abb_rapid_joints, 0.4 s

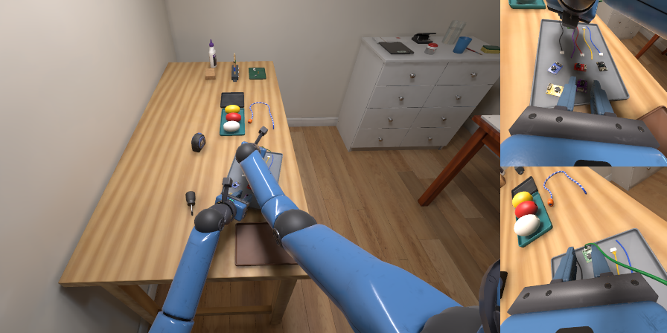R joints -10 46 44 -36 -47 -122, 839 -176 43, 74 -30 -60, -48 -86 -16, 30. L joints -26 11 96 12 -50 166, 609 -87 40, 68 -52 -51, -61 -80 0, 30. Torso joints 580. Camera 110 -15 707, 69 -13 -72, -18 -98 0
T_ROB_R: MoveAbsJ [-10.1,45.7,43.7,-35.6,-46.9,-121.8], vmax, fine, tool0;
T_ROB_R: g_MoveTo 29.9;
T_ROB_L: MoveAbsJ [-26.3,11.1,96.4,12.4,-49.5,166.1], vmax, fine, tool0;
T_ROB_L: g_MoveTo 29.5;
Set_torso [579.8];

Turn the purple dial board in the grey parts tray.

T_ROB_R: MoveAbsJ [-10.4,46.6,41.5,-37.9,-45.8,-130.4], vmax, fine, tool0;
T_ROB_L: MoveAbsJ [-26.3,11.1,96.4,12.5,-49.5,166.1], vmax, fine, tool0;
